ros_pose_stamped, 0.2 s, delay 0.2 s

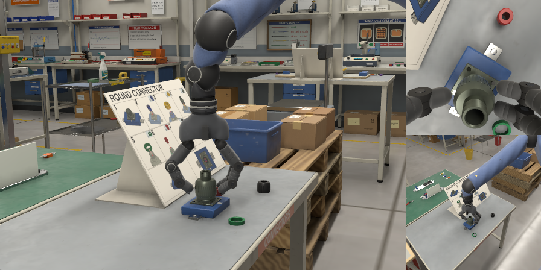R 704 37 900, -1 0 -100, -81 -58 1, 54, tips 0 -39 163, 15 38 165, -15 37 165. Camera 80 1022 1246, 53 -83 -19, -84 -54 -2
pose: {position: {x: 0.7038, y: 0.0371, z: 0.9000}, orientation: {x: 0.890, y: -0.456, z: -0.006, w: 0.001}}
gripper: {position: 0.0544}
thumb: {thumb_x: 0.0000, thumb_y: -0.0391, thumb_z: 0.1633}
index: {index_x: 0.0152, index_y: 0.0380, index_z: 0.1649}
middle: {middle_x: -0.0152, middle_y: 0.0375, middle_z: 0.1653}

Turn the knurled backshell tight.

pose: {position: {x: 0.7040, y: 0.0373, z: 0.9000}, orientation: {x: 0.888, y: -0.459, z: -0.006, w: 0.001}}
gripper: {position: 0.0465}
thumb: {thumb_x: 0.0000, thumb_y: -0.0351, thumb_z: 0.1583}
index: {index_x: 0.0152, index_y: 0.0330, index_z: 0.1599}
middle: {middle_x: -0.0152, middle_y: 0.0335, middle_z: 0.1603}
